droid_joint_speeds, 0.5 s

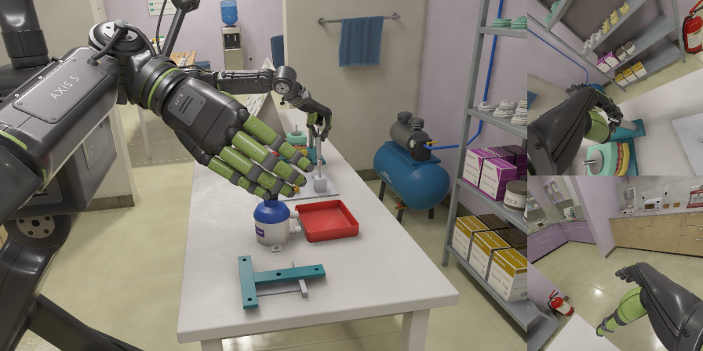R joints 92 80 -60 142 54 -106 141, 419 -344 328, 73 18 -66, 24 -97 0, 96, tips 15 -12 123, 21 106 124, 4 106 125, -13 107 122, -28 104 102. L joints 74 47 -72 71 50 -63 42, 654 373 89, 2 7 -100, -97 -25 -4, 0, tips 4 -43 119, 23 -54 125, 8 -51 123, -10 -43 56, -22 -42 51. Torso joints 436. Base. Camera 355 -784 497, 9 91 -41, 99 -12 -6

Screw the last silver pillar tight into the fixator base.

[0.00, 0.00, 0.00, 0.00, 0.00, 0.00, 0.00, 0.00, 0.000, 0.000, 0.000, 0.000, 0.000, 0.000, 0.000, 0.000, 0.000, 0.000, 0.000, 0.000, 0.000, 0.000, 0.000, 0.00, -0.01, 0.00, -0.02, 0.00, 0.01, -0.01, 1.00, -0.001, -0.002, 0.000, 0.000, 0.004, -0.001, 0.000, 0.005, -0.001, 0.000, 0.000, 0.000, 0.000, 0.000, 0.000, 0.000, 0.000, 0.000, 0.000]
